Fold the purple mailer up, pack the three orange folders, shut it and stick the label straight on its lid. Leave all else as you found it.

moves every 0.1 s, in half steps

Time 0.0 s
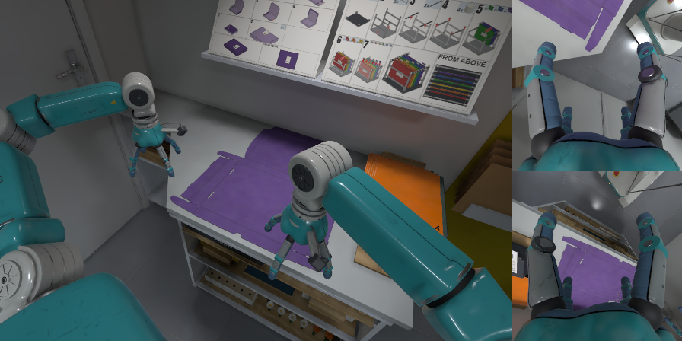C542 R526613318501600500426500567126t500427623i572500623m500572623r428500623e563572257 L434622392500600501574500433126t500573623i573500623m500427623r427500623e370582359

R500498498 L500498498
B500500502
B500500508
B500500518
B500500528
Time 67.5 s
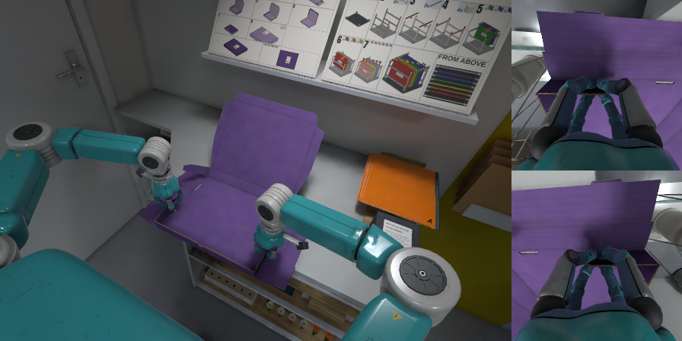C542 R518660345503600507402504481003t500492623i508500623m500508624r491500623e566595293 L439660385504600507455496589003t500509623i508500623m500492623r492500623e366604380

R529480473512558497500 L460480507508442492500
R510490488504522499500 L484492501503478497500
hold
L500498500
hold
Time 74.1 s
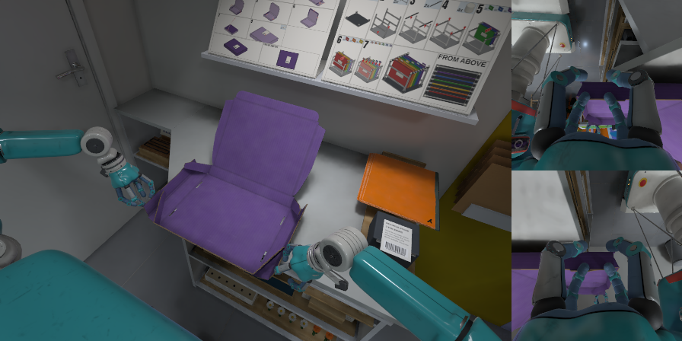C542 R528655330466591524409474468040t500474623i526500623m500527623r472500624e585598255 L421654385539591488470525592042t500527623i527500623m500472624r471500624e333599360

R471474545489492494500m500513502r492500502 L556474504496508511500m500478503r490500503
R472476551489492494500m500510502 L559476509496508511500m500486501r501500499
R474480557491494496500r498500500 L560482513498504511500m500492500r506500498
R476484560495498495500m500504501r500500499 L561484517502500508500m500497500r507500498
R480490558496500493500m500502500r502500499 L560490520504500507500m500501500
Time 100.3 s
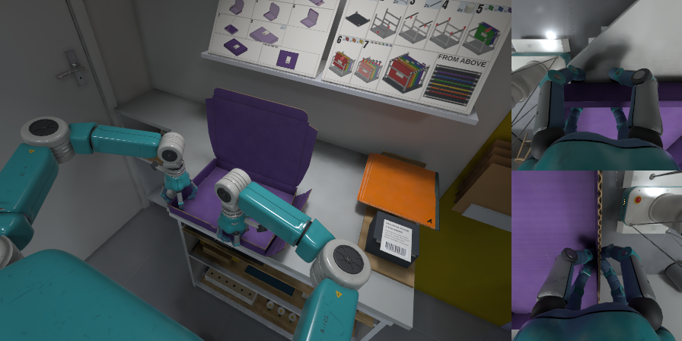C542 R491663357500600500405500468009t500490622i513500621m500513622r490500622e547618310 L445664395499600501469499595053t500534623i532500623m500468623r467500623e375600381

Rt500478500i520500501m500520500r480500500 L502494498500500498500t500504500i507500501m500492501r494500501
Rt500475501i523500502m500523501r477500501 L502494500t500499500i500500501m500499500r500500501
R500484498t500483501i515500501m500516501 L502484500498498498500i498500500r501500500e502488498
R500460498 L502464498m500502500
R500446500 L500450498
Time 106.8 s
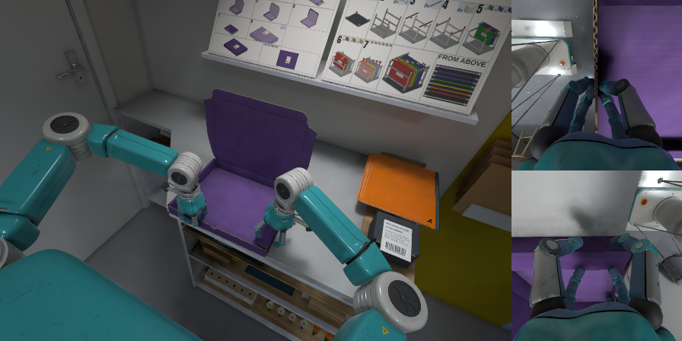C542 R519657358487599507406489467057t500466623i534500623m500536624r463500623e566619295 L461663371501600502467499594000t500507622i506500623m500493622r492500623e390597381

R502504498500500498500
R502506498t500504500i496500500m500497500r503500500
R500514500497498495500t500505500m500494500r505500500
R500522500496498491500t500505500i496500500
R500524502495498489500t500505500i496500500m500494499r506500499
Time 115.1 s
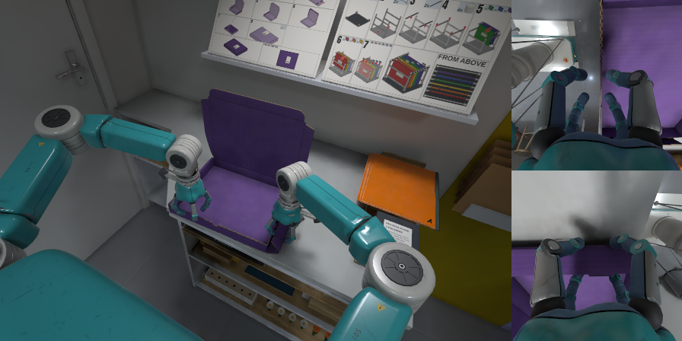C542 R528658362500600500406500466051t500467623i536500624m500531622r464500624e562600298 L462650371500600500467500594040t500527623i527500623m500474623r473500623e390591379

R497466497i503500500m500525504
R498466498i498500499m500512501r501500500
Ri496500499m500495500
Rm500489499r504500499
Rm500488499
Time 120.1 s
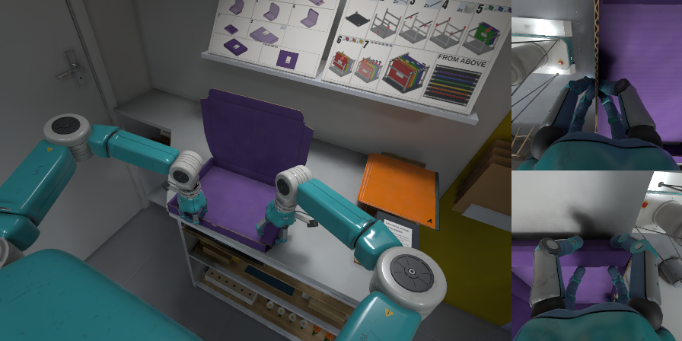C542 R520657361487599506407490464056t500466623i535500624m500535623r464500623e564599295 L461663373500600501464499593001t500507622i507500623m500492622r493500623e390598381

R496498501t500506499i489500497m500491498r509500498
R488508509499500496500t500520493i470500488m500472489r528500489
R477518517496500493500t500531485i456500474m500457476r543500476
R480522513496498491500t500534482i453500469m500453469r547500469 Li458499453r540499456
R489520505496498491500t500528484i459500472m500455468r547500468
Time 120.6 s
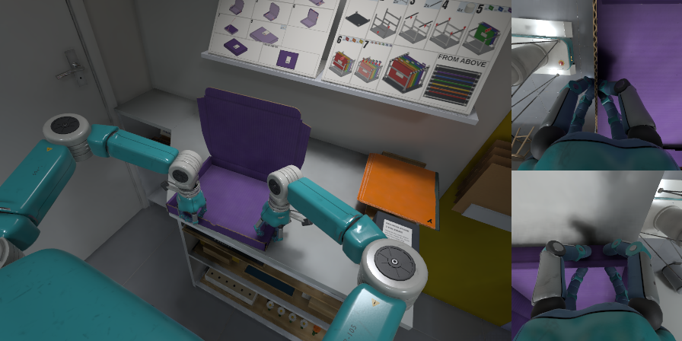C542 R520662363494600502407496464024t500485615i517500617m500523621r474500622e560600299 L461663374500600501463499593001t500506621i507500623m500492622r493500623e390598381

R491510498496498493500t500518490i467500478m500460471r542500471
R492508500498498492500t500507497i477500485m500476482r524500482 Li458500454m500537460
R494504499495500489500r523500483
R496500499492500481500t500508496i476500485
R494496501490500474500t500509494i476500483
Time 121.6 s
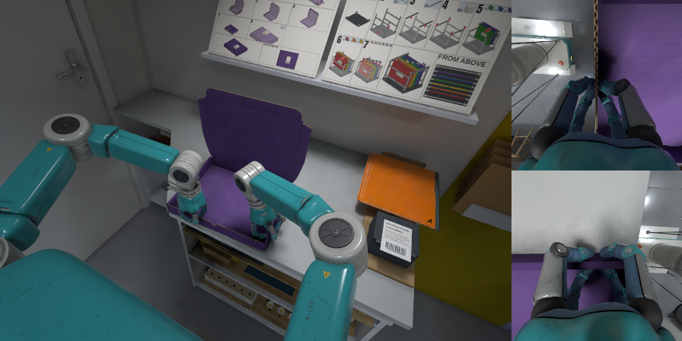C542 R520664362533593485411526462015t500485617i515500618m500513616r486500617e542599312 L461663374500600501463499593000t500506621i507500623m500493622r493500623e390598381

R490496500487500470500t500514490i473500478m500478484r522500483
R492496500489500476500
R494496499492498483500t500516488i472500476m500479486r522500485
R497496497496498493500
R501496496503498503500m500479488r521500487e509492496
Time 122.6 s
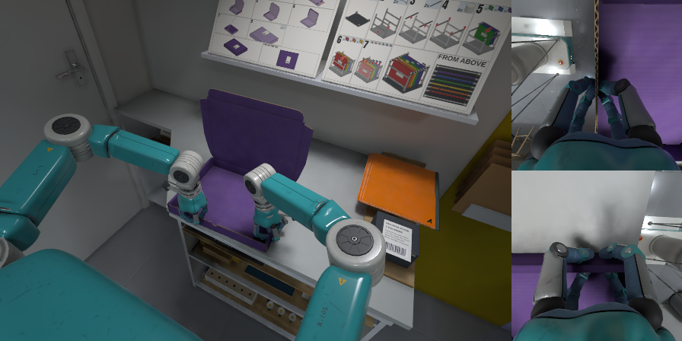C542 R520665362523597490409517463014t500486616i514500617m500513616r487500617e548599308 L462663373500600501463499593001t500506621i507500623m500493622r493500623e390598381

R507504496513500530500t500512492i475500481m500477484r523500483
R505506497512500528500
R503506497508502517500i476500482m500477483
Rt500510494
hold
hold
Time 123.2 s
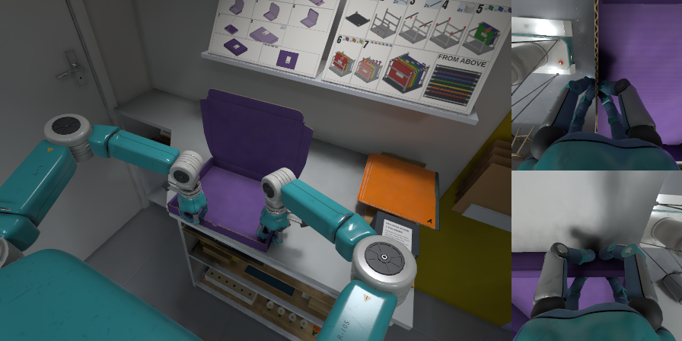C542 R521665362502600499407501464012t500488615i514500616m500513617r487500617e558601302 L462663373500600501463499593000t500506621i507500623m500493622r493500623e390598381

R504510499499500496500t500505497i482500488m500483488r517500488
R504512499499500494500t500501500i488500493m500489493r510500493
R506514499499500494500t500497501i492500496m500493496r506500496
R506516499499500494500t500496502i495500498m500497498r503500498
Rt500495503i497500500m500499500r500500499
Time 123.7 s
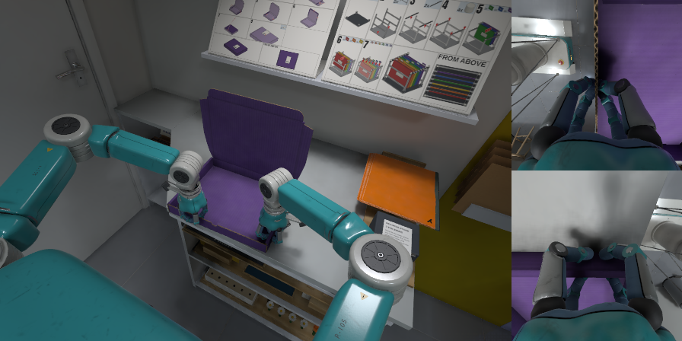C542 R521666362505600498407504462016t500484617i514500616m500513616r487500616e557601303 L462663373500600501463499593000t500506621i507500623m500493622r493500623e390598381

Rt500495502i499500500m500501501r498500501
Rt500496502i500500501m500502502r497500502
Rt500497501i501500501m500502502r496500503
Rt500505500i494500500m500495500r505500500
Ri494500499m500495500r504500500
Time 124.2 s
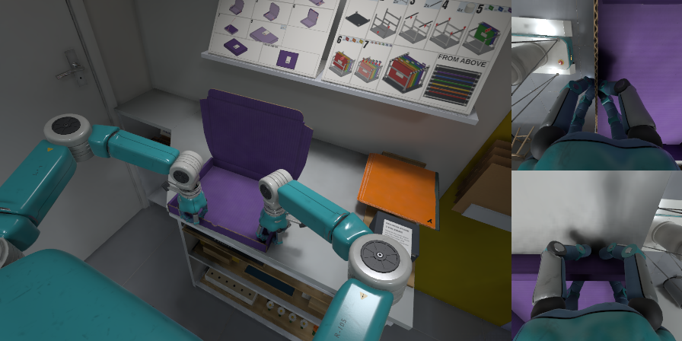C542 R521666362506600498407504463019t500482619i513500618m500514617r485500617e557602303 L462663373500600501463499593000t500506621i507500623m500492622r493500623e390598381

hold
Rt500503500i494500498m500495499r505500499
Ri495500498r504500499
R504504499498502500500t500496501i501500500m500501501r499500501
R502502500500502502500t500487503i513500503m500512504r488500504
R500500500500500502500t500481504i521500504m500520505r480500505
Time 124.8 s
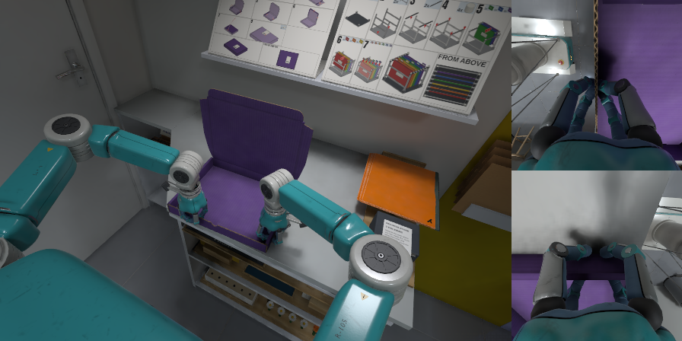C542 R521666362504600499407503463025t500478621i518500620m500516619r483500619e557602302 L462663373500600501463499593000t500506621i507500623m500492622r493500623e390598381

R498500500501500504500t500484503i521500504m500522505r479500505
R496500499501500504500i513500502m500522504r479500504
R498500498501500504500m500519503r481500503
R498500498501500504500m500517502r483500502
R498500498r487500501
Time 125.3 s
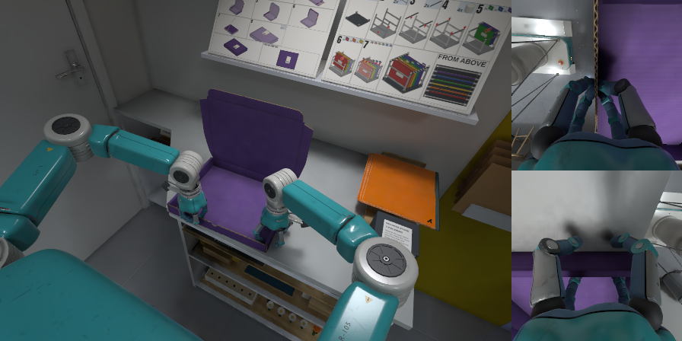C542 R521665362500600500407500463061t500465623i534500623m500539623r462500623e559602301 L462663373500600501463499593000t500506621i507500623m500492622r493500623e390598381

R498500498500500502500m500508501r491500501
Rm500504501r495500501
Rm500501501r498500501
R500500498500500498500m500498500r501500501
Rm500496500r502500501
Rm500495500r504500501
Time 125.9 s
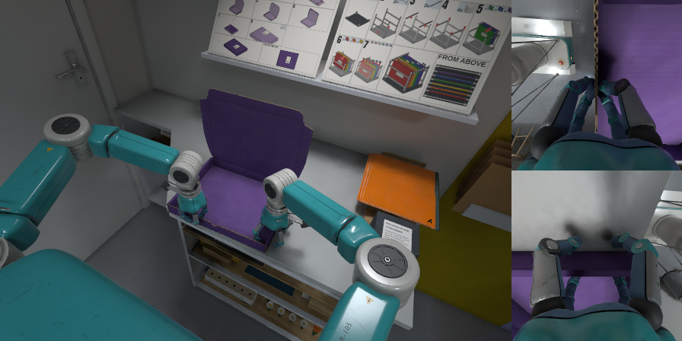C542 R520665362499600501407500463063t500465623i535500623m500542624r458500624e559602301 L461663373500600501463499593000t500506621i507500623m500492622r493500623e390598381

R500498500m500494499r505500500e496490501
R500480498m500494499r506500500e498484498
R500460498r506500499e498482498
R498450498e498480498
R502450502e497478497
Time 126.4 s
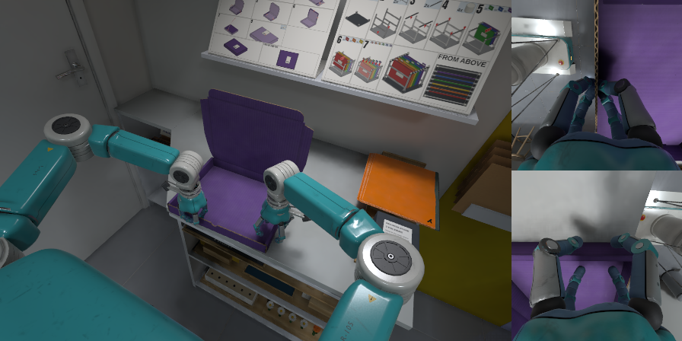C542 R520657362500600500407500463057t500465623i535500623m500535623r465500623e558598301 L461663373500600501464499593000t500506621i507500623m500492622r493500623e390598381

R529468512e501488496
R552486521e505500495
R540496516
hold
hold
Lt500472475i459500455r540500455
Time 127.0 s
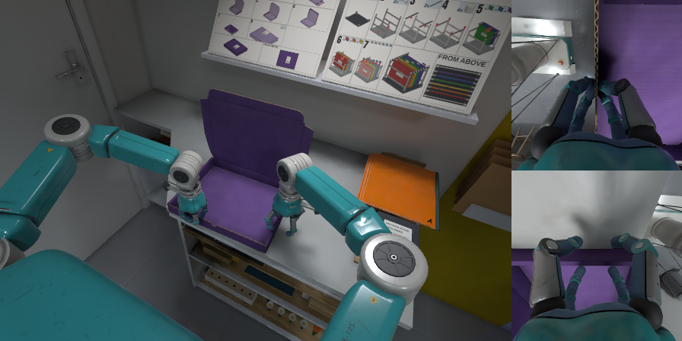C542 R528654365500600500407500463057t500465623i535500623m500535623r465500623e559597300 L461663373500600501464499593000t500506621i507500623m500492622r493500623e390598381

R500500500
R500508500
R498518498
R500524498
R500530498m500500501
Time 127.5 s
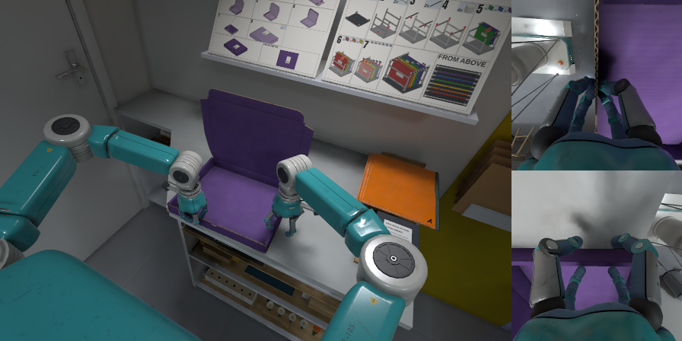C542 R528656366499600501407500463057t500465623i535500623m500535622r466500622e559598300 L461663373500600501464499593000t500506621i507500623m500492622r493500623e390598381

hold
R501528496
Rm500499502r499500502
Rm500499503
hold
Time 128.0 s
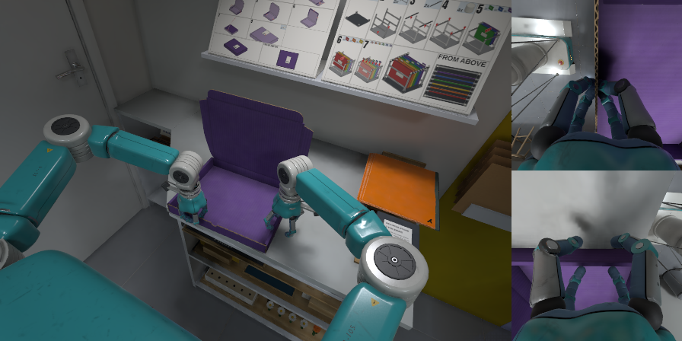C542 R528656366498600502407499463056t500465623i535500623m500535622r465500622e560598300 L461663373500600501464499593000t500506621i507500623m500492622r493500623e390598381

hold
Rm500499503r499500502
hold
Rr499500502
Rr499500502
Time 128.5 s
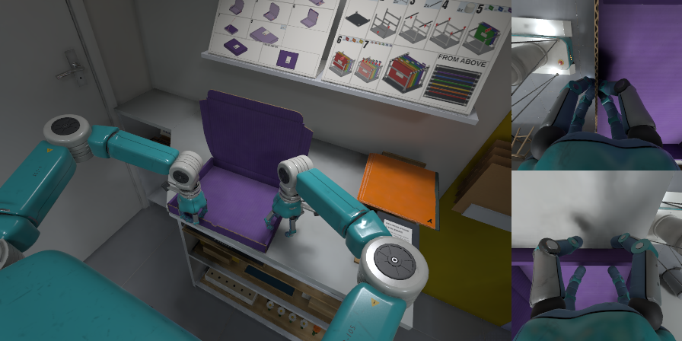C542 R528656366498600502407499463056t500465623i535500623m500535623r466500623e560598300 L461663373500600501464499593000t500506621i507500623m500492622r493500623e390598381

L500498500t500484489i474500481m500523483r525500481
Rr499500502 L500494500t500499500i499500500m500501500r501500500
L500492500498500500500t500501500i501500500m500499500r499500500
Rr498500502 L500488498t500502500i503500500m500497500r497500500
R502522498 L500490498498500500500t500503499i503500499m500497499r497500499
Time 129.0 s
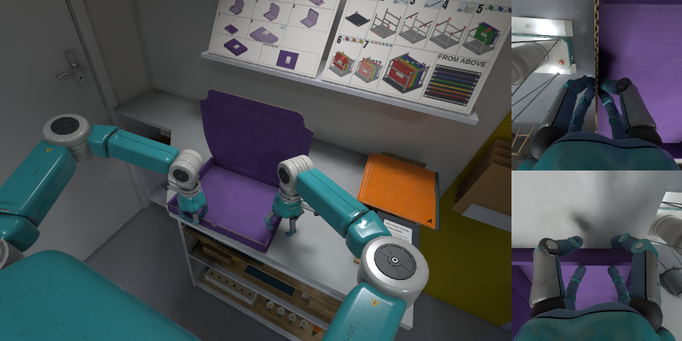C542 R528656366498600502407499463056t500465623i535500623m500535623r466500623e560598300 L461662373500600500464500593007t500510623i510500624m500490623r490500624e390598381

R502510498 Lt500508499i510500499m500492499r491500499
R502498498m500500502 Lt500518500i518500499m500483501r482500499
R501488496 L500496500t500518500i516500500m500485501r482500499
R500484498 L500484500t500510501i510500500r489500500
R498486498m500500499r500500499 L500462500
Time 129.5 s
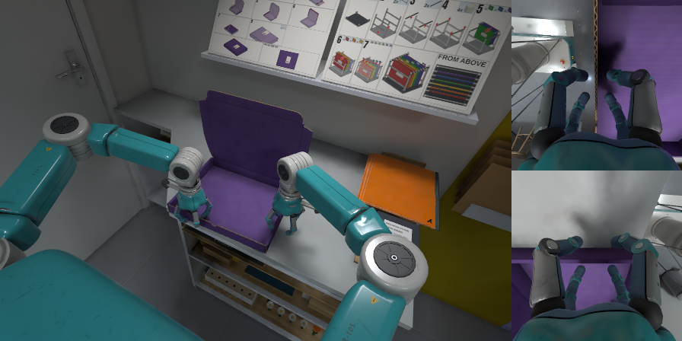C542 R528653366500600500407500463056t500465623i535500623m500535625r464500625e559597300 L461660373500600500464500593040t500528623i526500623m500474623r473500622e390597381

Rm500500498 L500448500t500499501r500500501e501472494
Rr501500498 L500444500e498466492
L500454500
hold
hold
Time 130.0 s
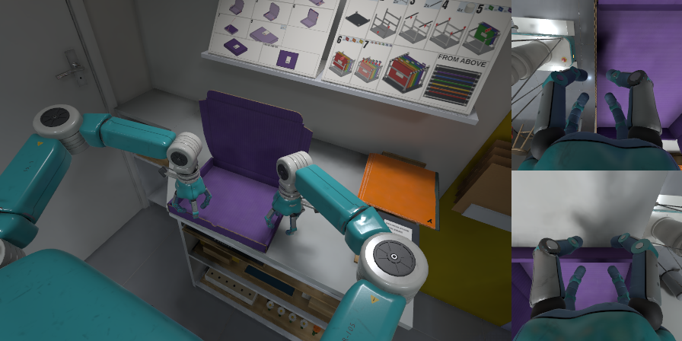C542 R528653366500600500407500463056t500465623i535500623m500535623r465500623e559596300 L462650373500600500464500593040t500527623i526500623m500473623r473500623e389591379

L500498498
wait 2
R546478512517516484500t500503500i497500500m500497500r503500500 L493456504502500500500t500499500r501500500
R590458529534532466500t500508498i489500497m500488497r511500497 L484414510506500499500t500494498i493500498m500507498r508500497
R603448533540536460500t500503500i497500500m500497500r503500500 L467406519513500495500t500498500i498500500m500502500r502500500
R601450533540536460500t500509498i487500497m500486496r513500497e509462476 L448420534521500491500t500494498i491500497m500509497r509500497
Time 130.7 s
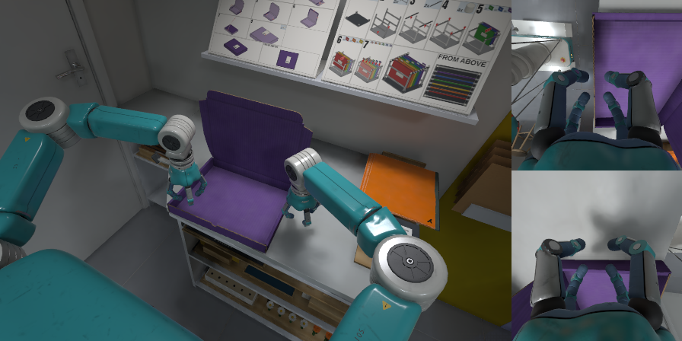C542 R544646371521596518404524484044t500471622i528500622m500528622r472500622e562591295 L458636376502600505464496593033t500523622i523500622m500477622r477500622e384585377

R602452535540538460500t500498501i503500501m500504501r497500501e504472483 L436430543522500489500t500501501i502500501m500499501r498500501
R604450535542538460500i504500501r496500501e500482492 L432432544524500489500m500498501
R604452535542538460500 L434434543526500490500t500503501
R602464535542536458500 L434434545526500490500
R586506530544530447500 L432434546524500489500e423488466
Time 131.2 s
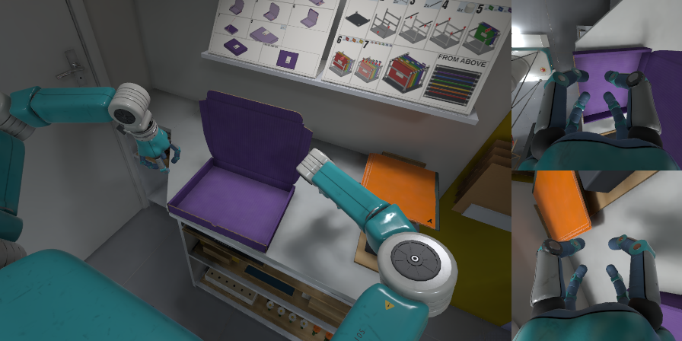C542 R574634382564568536423555532049t500469623i531500623m500531623r469500623e561587294 L440617389512595528462478590035t500525623i524500623m500476623r476500623e362579371

R564554523544520437500 L437438540522500489500e431492466
R547592516539510436500 L462460525515500495500e458496478
R534602515533502444500
R519564510519498465500
R504516501 L499498496500500500500
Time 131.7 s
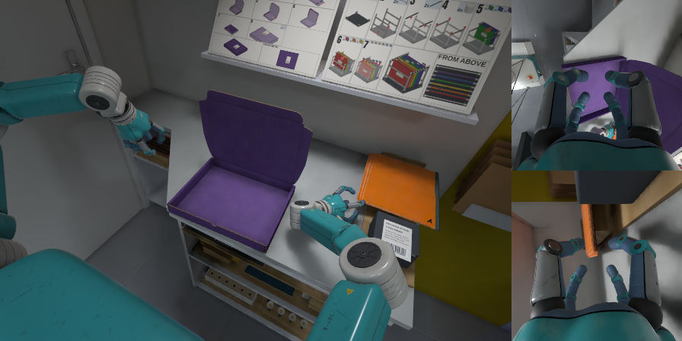C542 R587653387589517543458570558050t500469623i532500623m500532623r468500623e556607304 L432609395516591539461470587036t500525623i525500623m500475623r476500623e353578366

hold
hold
R500500500
hold
L500498498
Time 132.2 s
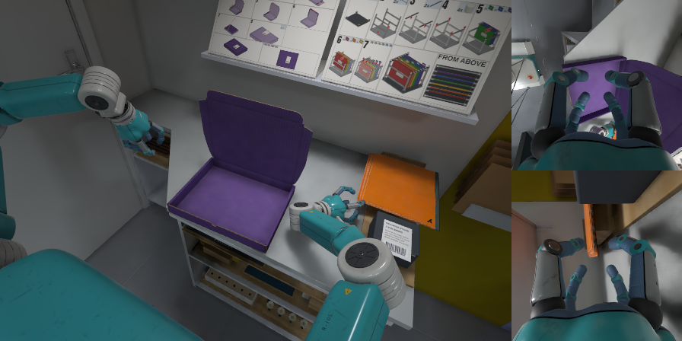C542 R587652387589516544459570559050t500469623i532500623m500532623r468500623e556607304 L431609395517591539461470587036t500525623i525500623m500475623r476500623e352577366

hold
L500500500
hold
hold
hold
R525500511504500491500t500505500i496500500m500495500r504500500
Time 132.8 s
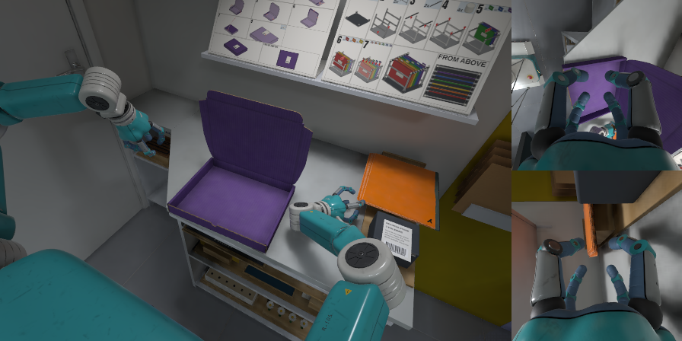C542 R587652387589516544459570559050t500469623i532500623m500532623r468500623e556607304 L432609395517591539461470587036t500525623i525500623m500475623r476500623e353578366

R548502522508500482500
R550506522508500482500t500505500i496500500r504500500
R538502516509500484500t500505500i496500500m500495500r504500500
R520498508t500505500i496500500m500495500r504500500
Rt500505500i496500500r504500500
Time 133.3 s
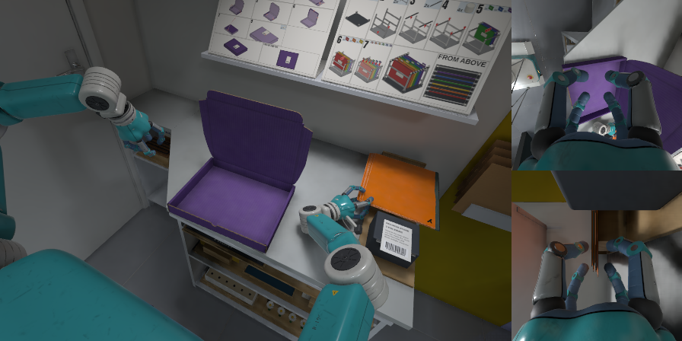C542 R597653392590500544469571563036t500476623i526500623m500525623r473500623e553616306 L432609395517591539461470587036t500525623i525500623m500475623r476500623e353578366

Rt500505500i496500500m500495500r504500500
Rt500505500i496500500m500495500r504500500
Rt500505500i496500500m500495500r504500500
Rt500505500i496500500m500495500r504500500
Rt500501500i496500500m500495500r504500500
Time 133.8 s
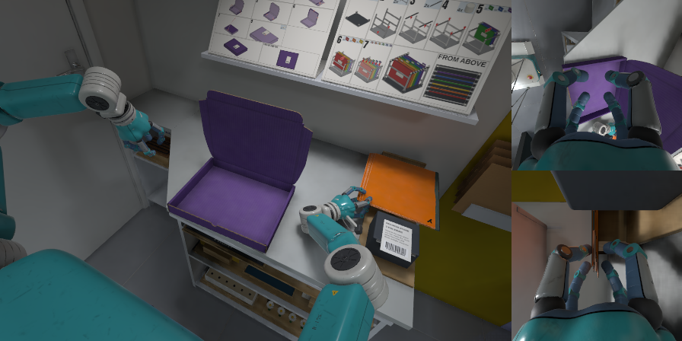C542 R597653392590500544469571563024t500482623i522500623m500519623r478500623e553616306 L432609395517591539461470587036t500525623i525500623m500475623r476500623e353578366

Rt500499500i496500500m500495500r504500500
Ri496500500m500495500r504500500
Ri496500500m500495500r504500500
Ri495500500m500495500r505500500
Ri495500500m500495500r499500500
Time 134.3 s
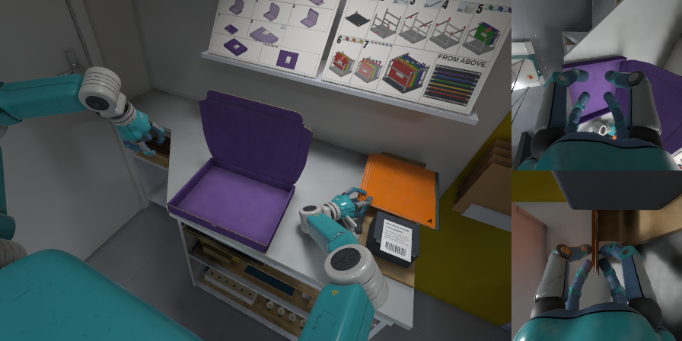C542 R597653392590500544469571563017t500482623i516500623m500512623r483500623e553616306 L432609395517591539461470587036t500525623i525500623m500475623r476500623e353578366

Ri495500500m500494500r499500500
Ri495500500m500499499
Ri495500500m500500499
Ri495500500
Rt500507497i491500495m500489495r510500496
Rt500519489i475500481m500471480r528500483
Rt500529479i464500464m500461464r539500467
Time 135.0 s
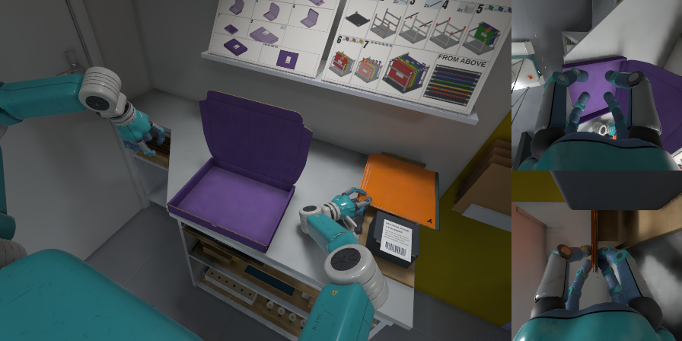C542 R597653392590501544469571563010t500485622i508500622m500508622r484500623e553616306 L432609395517591539461470587036t500525623i525500623m500475623r476500623e353578366

Rt500527481i465500466
Rt500526481i465500466r537500468
R500494498t500526481i465500465m500463464r538500467
R500494498500500498500i464500464m500463463r538500466
Rt500527480i464500463m500462462r539500465
Rt500527479i463500461m500462460r539500463
Rt500528478i463500459m500461458r540500461
R499484496
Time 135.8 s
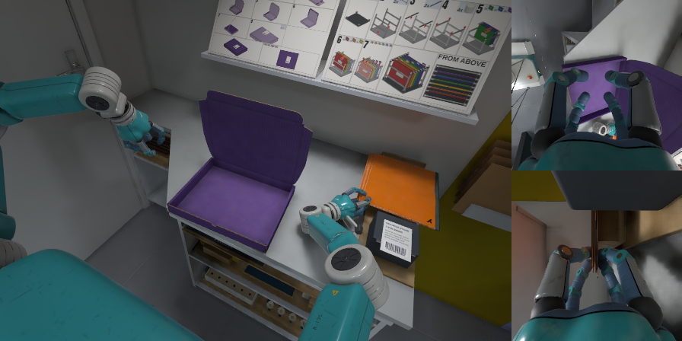C542 R597653392590500544469571563009t500486621i508500622m500508622r485500622e553616306 L432609395517591539461470587036t500525623i525500623m500475623r476500623e353578366

R499466496
R497452497
R499448496e505466497
R497432488502498498500e515444482
R496410472503490497500e535424464
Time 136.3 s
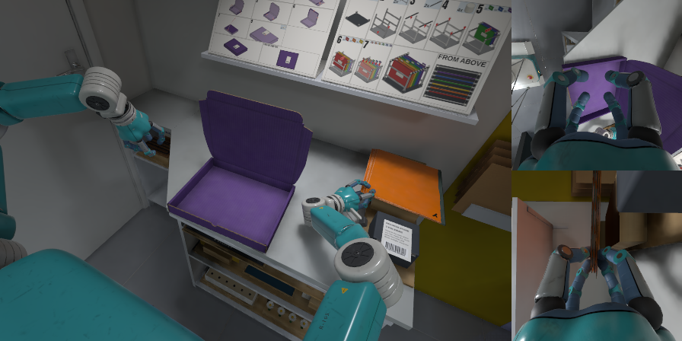C542 R597644392590501544468571563009t500485622i508500622m500508622r485500622e556606304 L432609395517591539461470587036t500525623i525500623m500475623r476500623e353578366

R495412448503482495500
R491446422501474496500
R487476405502468498500
R486486388502460498500
R484488379502456498500m500461459e562464355
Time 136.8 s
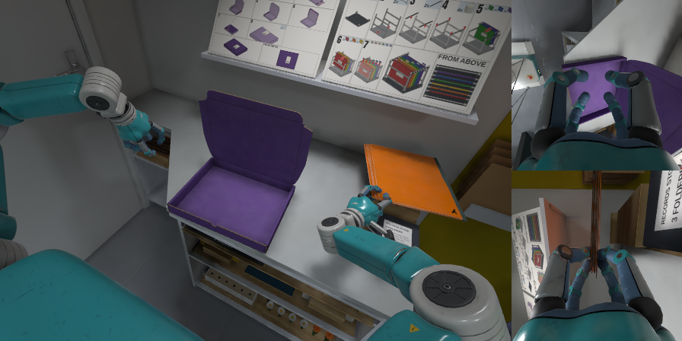C542 R594629370574501567453571552009t500485622i508500622m500508622r485500622e574588277 L432609395517591539461470587036t500525623i525500623m500475623r476500623e353578366

R482490373502454498500e551480341
R482490373502454498500e541498321
R483490375504452499500e523518305
R482490381504450499500e499536300
R481492406503454497500
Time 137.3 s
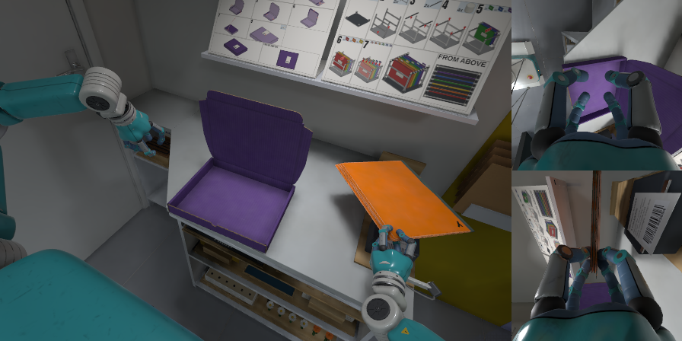C542 R589627337538501592434570527009t500485622i508500622m500508622r485500622e582588228 L432609395517591539461470587036t500525623i525500623m500475623r475500623e353578366

R485496432503460497500
R488498447503464497500
R489500451504466499500
R488498455504468499500e478502458
R487498460504468499500
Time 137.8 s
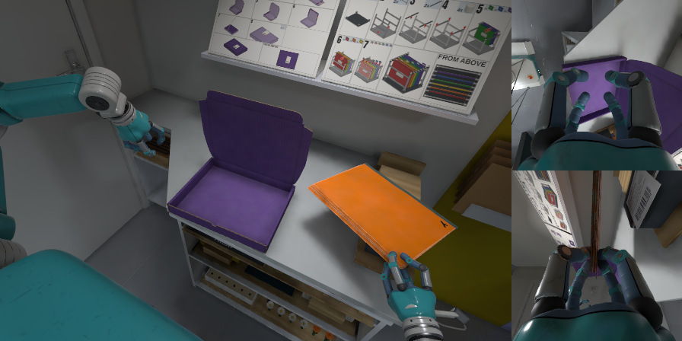C542 R585627323508499600429570506009t500485622i508500622m500508622r485500622e575594205 L432609395517591539461470587036t500525623i525500623m500475623r475500623e353578366

R488500464504468499500
R484496465506466499500
R467498462506454501500
R447500463504442501500
R420504491504448501500
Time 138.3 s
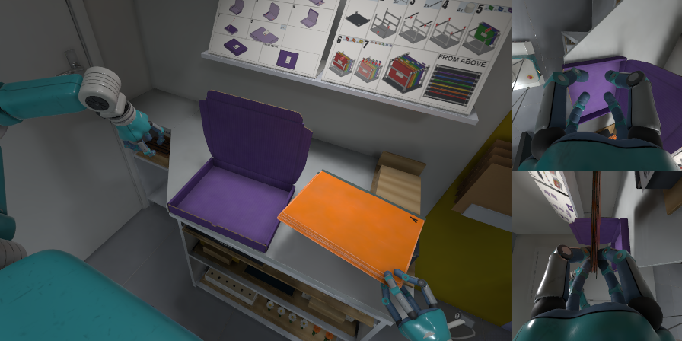C542 R576628312467498594433571478009t500485622i508500622m500508622r485500622e573592202 L432609395517591539461470587036t500525623i525500623m500475623r475500623e353578366

R397504527505462503500
R388500551507476503500
R390500561506486501500
R393500562504490501500
R393502562503490503500t500528479i462501459m499461460r540501461
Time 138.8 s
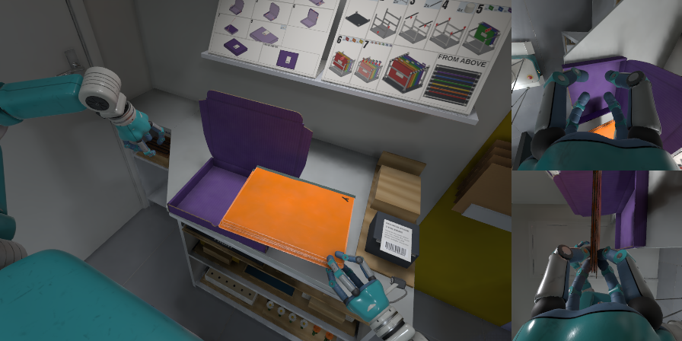C542 R547630324446495584439571465009t500485622i508500622m500508622r485500622e581594218 L432609395517591539461470587036t500525623i525500623m500475623r475500623e353578366

R392504567502494502500e529514602
R397506570502498500500e522518612
R401510571500502498500e514524618
R404516574495506497500e505524624
R419522571484508491500e489502619
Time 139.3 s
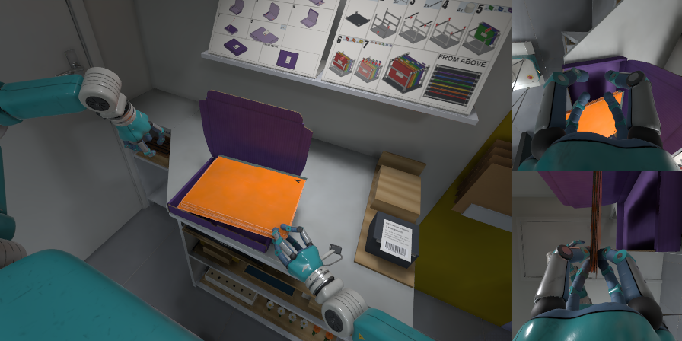C542 R519633344445499583440571462009t500485622i508500622m500508622r485500622e586599248 L432609395517591539461470587036t500525623i525500623m500475623r475500623e353578366

R437528567476510483500e475470612
R454526553476508483500e467458593
R475512528488506490500e475472555
Ri462501458m499461460r540501460e491494516
hold
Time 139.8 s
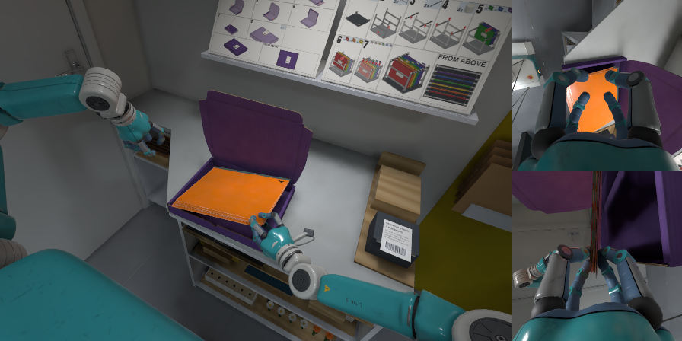C542 R508640355451519585446570453009t500485622i508500622m500508622r485500622e580592268 L432609395517591539461470587036t500525623i525500623m500475623r475500623e353578366

R502494498
R500496500503500503500
hold
hold
hold
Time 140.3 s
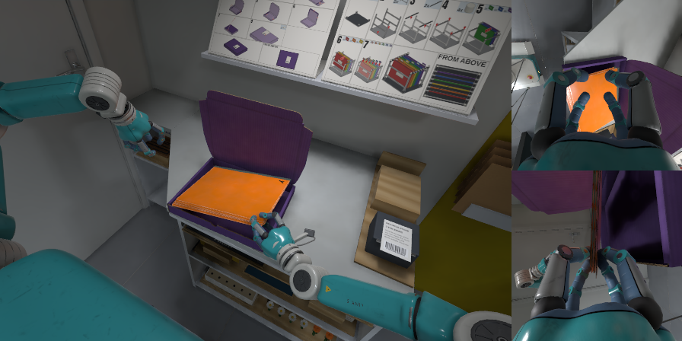C542 R509639355451518585445569453009t500485622i508500622m500508622r485500622e580592267 L432609395517591539461470587036t500525623i525500623m500475623r475500623e353578366

R500496498
Ri462501458m499462461r540501460
R500496498504500501500
hold
hold
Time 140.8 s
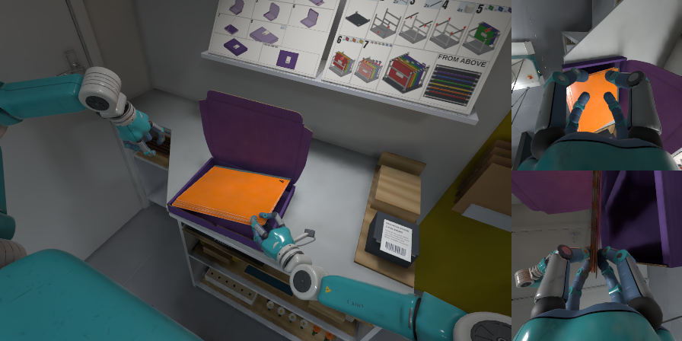C542 R509639355451518585445570454009t500485622i508500622m500508622r485500622e580592267 L432609395517591539461470587036t500525623i525500623m500475623r475500623e353578366

hold
R495508513500500500500
R491522526496502499500
R493532526491502496500i462501458m499462461r540501460
R498532519488500492500i462501458m499462461r540501460
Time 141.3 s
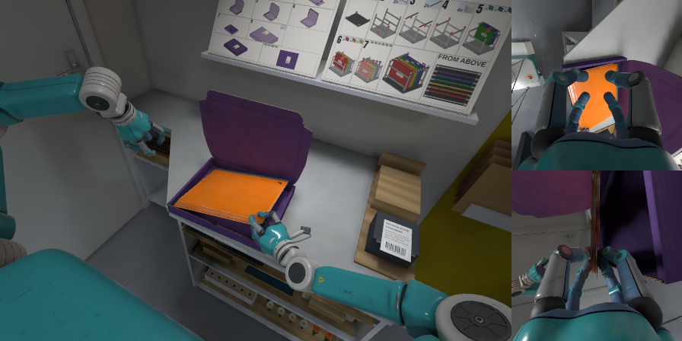C542 R508645360452524584447568450009t500486622i508500622m500508622r485500622e578593273 L432609395517591539461470587036t500525623i525500623m500475623r475500623e353578366

R498528509479500488500i462501458m499462461r540501460
R497524505469500482500i462501458m499462461r540501460
R497516503465500481500t500527481i462501458m499461461r540501461
R498510500465500479500i462501457m499461460r540501460
R498506500462500478500t500526481i461501456m499460458r540501460
